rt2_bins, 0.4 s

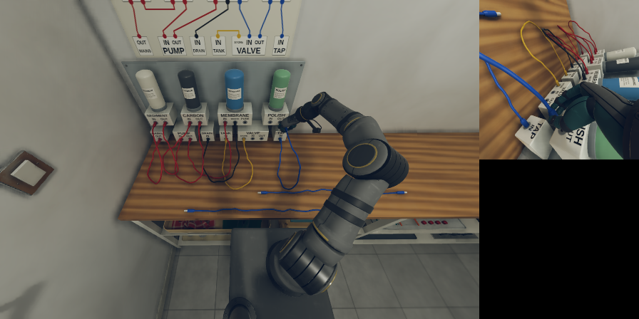R 601 -67 1022, 43 -17 -88, 7 99 -16, 9, tips 12 28 104, 20 50 106, 6 50 105. Base. Head 0 52. Camera 15 158 1538, 61 0 -79, 0 -100 0

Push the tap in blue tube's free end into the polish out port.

0 154 132 115 126 127 131 255 129 133 126 128 126 127 128 126 127 128 128 128 128 128
